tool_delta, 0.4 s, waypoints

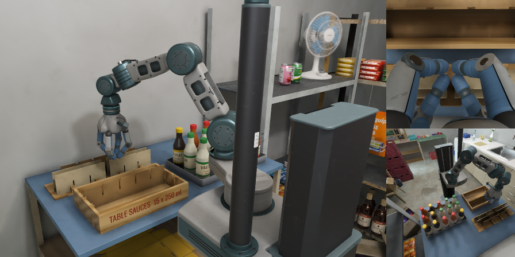R -285 471 1085, 0 100 0, -100 0 10, 14, tips 0 -17 156, 15 0 156, 0 15 155, -15 0 155. Base. Camera 613, 0 32 95, 100 -1 0

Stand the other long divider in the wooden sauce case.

R406595500500500499505t500498501i503500502m500503502r496500502 B500500500
